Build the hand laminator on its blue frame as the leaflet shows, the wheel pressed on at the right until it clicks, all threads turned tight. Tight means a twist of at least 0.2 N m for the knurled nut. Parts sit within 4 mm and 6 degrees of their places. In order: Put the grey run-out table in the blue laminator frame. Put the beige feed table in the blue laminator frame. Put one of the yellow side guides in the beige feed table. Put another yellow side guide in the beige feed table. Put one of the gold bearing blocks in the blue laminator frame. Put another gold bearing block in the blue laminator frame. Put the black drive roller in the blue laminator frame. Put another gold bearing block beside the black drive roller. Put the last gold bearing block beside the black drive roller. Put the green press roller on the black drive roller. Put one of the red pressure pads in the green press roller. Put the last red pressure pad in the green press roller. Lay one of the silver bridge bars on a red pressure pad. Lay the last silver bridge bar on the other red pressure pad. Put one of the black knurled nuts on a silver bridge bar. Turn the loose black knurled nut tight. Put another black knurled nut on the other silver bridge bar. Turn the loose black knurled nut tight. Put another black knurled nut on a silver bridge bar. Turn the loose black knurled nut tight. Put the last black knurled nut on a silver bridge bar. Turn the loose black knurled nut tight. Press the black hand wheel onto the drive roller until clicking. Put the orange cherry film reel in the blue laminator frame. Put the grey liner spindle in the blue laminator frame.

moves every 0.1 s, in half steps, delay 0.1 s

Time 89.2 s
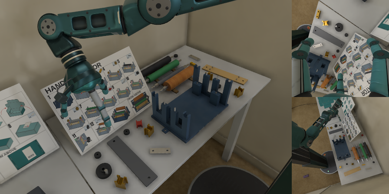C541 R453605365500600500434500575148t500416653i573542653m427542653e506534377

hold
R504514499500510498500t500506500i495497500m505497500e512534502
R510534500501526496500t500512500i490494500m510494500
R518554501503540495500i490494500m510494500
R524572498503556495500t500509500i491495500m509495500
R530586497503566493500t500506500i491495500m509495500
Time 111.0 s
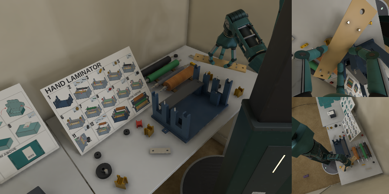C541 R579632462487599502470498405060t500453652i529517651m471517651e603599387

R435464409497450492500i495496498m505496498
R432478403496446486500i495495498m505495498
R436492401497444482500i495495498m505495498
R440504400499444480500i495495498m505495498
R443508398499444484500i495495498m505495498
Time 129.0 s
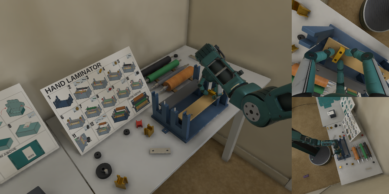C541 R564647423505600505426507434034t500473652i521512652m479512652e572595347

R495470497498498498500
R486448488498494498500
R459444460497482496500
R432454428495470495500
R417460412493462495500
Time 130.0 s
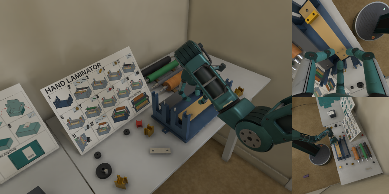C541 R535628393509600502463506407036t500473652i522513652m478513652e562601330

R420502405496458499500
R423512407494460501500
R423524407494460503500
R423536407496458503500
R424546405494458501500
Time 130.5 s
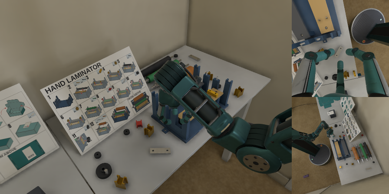C541 R513631368509600503501503400036t500473652i522513652m478513652e560604318

R426550404494460503500
R428552406494460503500
R430554404494460503500
R430552406495460505500
R430552406495458507500
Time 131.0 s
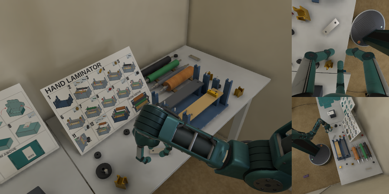C541 R494645342507600502538499408036t500473652i522513652m478513652e558604309

R429556410495458509500
R430560418495460509500
R446556438497470507500
R465548459497480507500
R483528480
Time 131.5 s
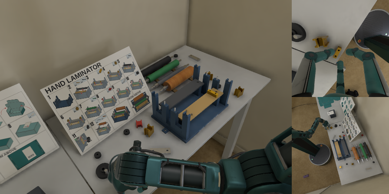C541 R477660321502600501567499426036t500473652i522513652m478513652e553602304

R495510495
R500500502500500502500
hold
R500502502
R500514502t500504499i496497498m505497498
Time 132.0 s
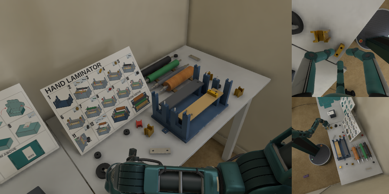C541 R475662320500600500569500427036t500473652i522513652m478513652e553602304

R502526502t500501500i499500500m501500500
R502528502t500503499i496498499m504498499
R502526502t500499501i502501501m498501501
R500516500
hold
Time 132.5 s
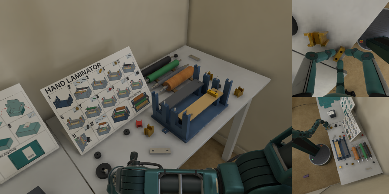C541 R476668320500600500569500427031t500475652i520512652m480512652e553602304

hold
hold
Rt500506500i496498500m504498500
hold
Rt500506500m504498500
Rt500505500i496498500m504497500
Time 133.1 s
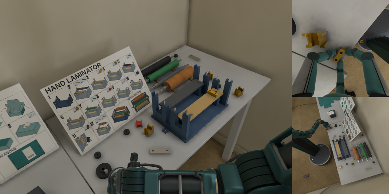C541 R476668320500600500569500427026t500480653i519511652m481511652e553602304

Ri496498500m504498500
Rt500501499i496498500m504498500
Rt500504498i497498498m503498498
Rt500508496i493496496m507496496
Rt500512495i490494494m510494494
Rt500512495m510494495
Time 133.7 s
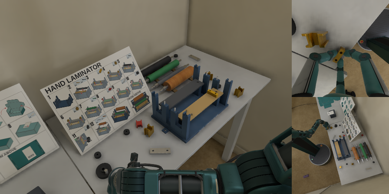C541 R476668320500600500569500427018t500482653i514508651m486508651e553602304

Ri493495496m507495496
Ri493496496m508496496
hold
hold
R510474511500508500500
R522450525502518498500
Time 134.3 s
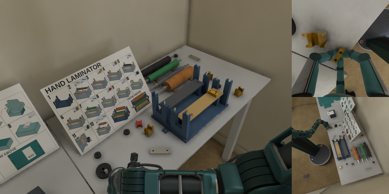C541 R476668320500600500568500427014t500481653i512507650m488507650e554603304

R540438546504530497500
R553438567503542495500
R554442587503548495500
R552448597504548497500
R551454603504548497500
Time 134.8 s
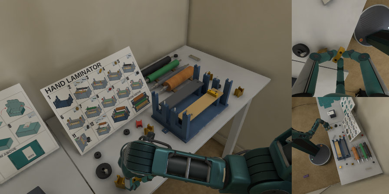C541 R488652337502600502540501408014t500481653i512507650m488507650e558604309

R551456603504548497500
R551454603504548499500
R553452603504548501500
R553452603504548501500
R552454601504548501500
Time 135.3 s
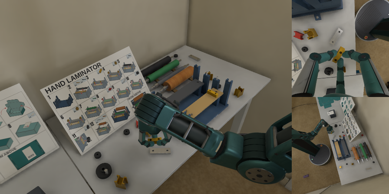C541 R502639365503600503496503400014t500481653i512507650m488507650e556602319

R558456598504548501500
R564458595504548501500
R571470588504548501500
R577486577504548499500
R576518559502552500500
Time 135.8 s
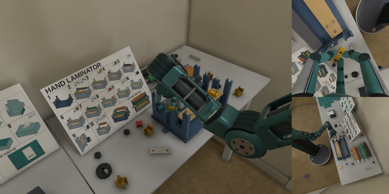C541 R520630390503600505453506412014t500481653i512507650m488507650e556598332

R572548543500552500500
R552560524500538500500
R532554509502522498500
R514532500502510498500
R504512497
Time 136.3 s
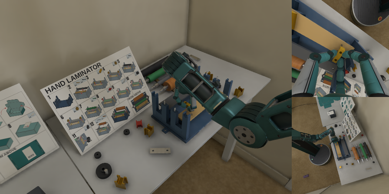C541 R534641398505600504426506433014t500481653i512507650m488507650e561599335

hold
hold
R498512498502500500500
R495524497504500497500
R498526498
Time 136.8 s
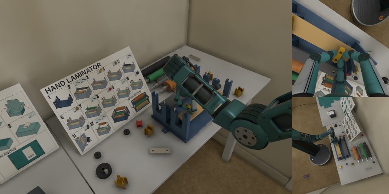C541 R534644397505600505425507434014t500481653i512507650m488507650e561599334

R500520500502500500500
R500512500
R500504500
hold
hold
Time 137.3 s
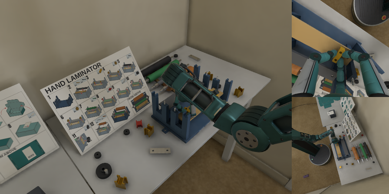C541 R534647397506600506426508434014t500481653i512507650m488507650e561599333

Rt500506497i497498498m504498498
Rt500501500i499500500m501500500
Rt500499500i501501500m499501500
Rt500499500i502501500m498501500
Rt500498499i502501500m498501500
Rt500498499i503502500m497502500
Rt500491499i510506501m490506501
Rt500491500i511507502m489506502
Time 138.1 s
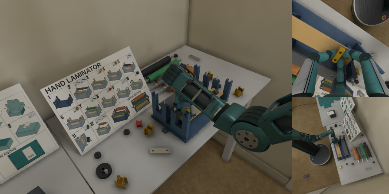C541 R533647397506600506426508434021t500477653i515509650m485508650e561599333

Rt500493500
Rt500498500i505503502m495503501
Rm496502501
Ri502501501m496502501
Ri502501501
Ri503502501
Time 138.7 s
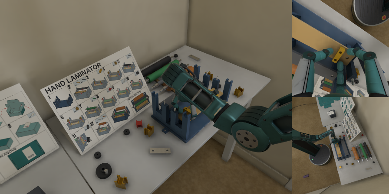C541 R534647397506600506426508434043t500470653i525515652m474515652e561599333

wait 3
Ri503502501
hold
hold
R500486500
R500460500
R493438507503504506500i500500501
R482428515504512515500i498499500m501500500
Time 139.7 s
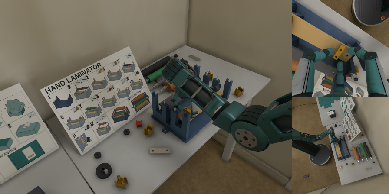C541 R533640398504600507425508435046t500470653i528516653m473516653e560599334

R462432518509522529500
R442444515515530542500
R423464502518540552500
R416492481519546554500
R415514463516552552500
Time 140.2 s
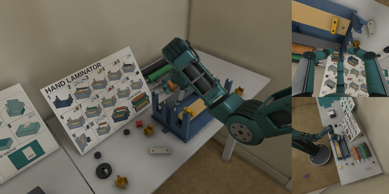C541 R516628399471592525410482460044t500470653i526515653m474515653e558598334

R420526452512556551500
R427534449504558548500
R437536449497562545500
R446536452490564540500
R454536455485566535500
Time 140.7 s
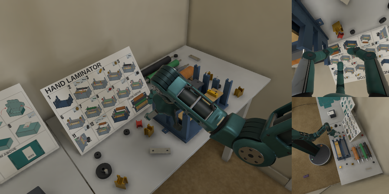C541 R496636387457575549417446510044t500470653i526515653m474515653e558602324

R459534456483568531500
R465528457478568528500
R468524454476568526500
R472520452473568522500
R474516449473568520500
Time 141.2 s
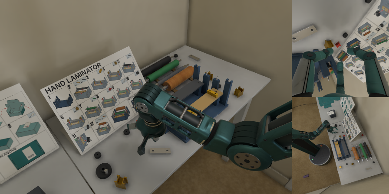C541 R487644374473577558456437564044t500470653i526515653m474515653e552599322

R475512447471568519500
R475508445470568517500
R475508443470568515500
R473508444470568515500
R473510444470568517500
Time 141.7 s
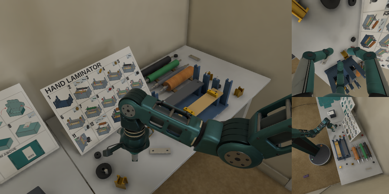C541 R480647359495589546516455588044t500470653i526515653m474515653e546596321

R471510446472570517500
R473512447472570517500
R474512449474570514500
R476514451474570514500
R476514449474570514500
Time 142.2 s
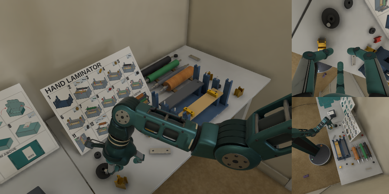C541 R473650344504597523574482565044t500470653i526515653m474515653e545596319

R476516449472568513500
R477518455474560512500
R480524465480546511500
R488522478487530508500
R496510490
